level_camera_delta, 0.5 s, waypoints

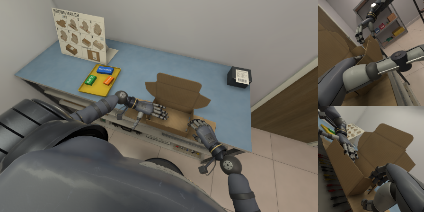R 173 617 211, -24 82 52, -35 -57 74, 48, tips 15 15 124, 22 80 125, 4 78 125, -12 79 122, -27 81 109. L -33 675 306, 39 91 -9, -88 40 24, 96, tips 122 -2 32, 23 -136 106, 4 -136 117, -14 -129 112, -38 -123 85. Base. Head 26 60. Camera 1465, 0 87 50, 100 0 0

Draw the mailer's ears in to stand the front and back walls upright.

R500501500500500500499t500500500i498493499m500506502r500500500l500500500 L500505499499500500496t500502499i498531519m500523509r501526510l500500500
